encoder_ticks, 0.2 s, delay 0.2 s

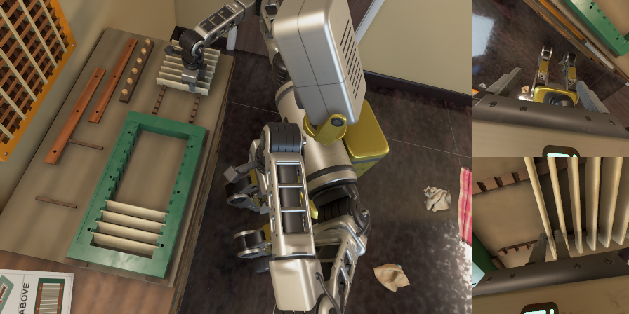R joints 76 93 -83 127 -95 87 -122, 298 -387 60, -3 -6 -100, -39 -92 6, 18. L joints 127 37 -77 130 -44 96 -81, 216 103 285, 0 0 -100, 0 -100 0, 110. Torso joints 363. Base. Camera 403 340 950, -20 -42 -89, -97 20 12
2917,3104,1104,3493,964,3042,655,18,3498,2472,1168,3526,1544,3136,1121,110,363,0,0,2048

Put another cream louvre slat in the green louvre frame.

2910,3104,1099,3493,956,3032,655,18,3498,2472,1168,3526,1544,3136,1122,110,363,0,0,2048
